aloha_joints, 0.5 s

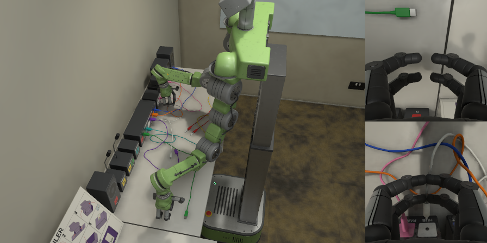R joints 4 -3 46 51 126 139 32, 459 -229 890, -24 0 -97, -1 100 0, 0, tips 18 -5 131, 18 5 132, -18 8 130, -18 -7 131. L joints 61 -2 26 86 124 143 -26, 275 544 925, 0 0 -100, -1 100 0, 13, tips 19 15 130, 18 -15 131, -18 -15 130, -18 15 131. Torso joints 826. Base. Camera -31 1261 2249, 20 -69 -70, -97 -24 -4
[1.060, -0.031, 0.459, 1.495, 2.166, 2.488, -0.457, 0.10, 0.019, 0.015, 0.130, 0.018, -0.015, 0.131, -0.018, -0.015, 0.130, -0.018, 0.015, 0.131, 0.073, -0.050, 0.808, 0.891, 2.195, 2.426, 0.560, 0.00, 0.018, -0.005, 0.131, 0.018, 0.005, 0.132, -0.018, 0.008, 0.130, -0.018, -0.007, 0.131, 0.826, 0.000, 0.000, 0.000]

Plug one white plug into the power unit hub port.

[1.060, -0.031, 0.459, 1.495, 2.166, 2.488, -0.458, 0.11, 0.019, 0.015, 0.130, 0.018, -0.015, 0.131, -0.018, -0.015, 0.130, -0.018, 0.015, 0.131, 0.071, 0.032, 0.759, 0.850, 2.219, 2.395, 0.566, 0.00, 0.018, 0.012, 0.118, 0.018, -0.022, 0.109, -0.018, -0.016, 0.112, -0.018, 0.016, 0.112, 0.826, 0.000, 0.000, 0.000]
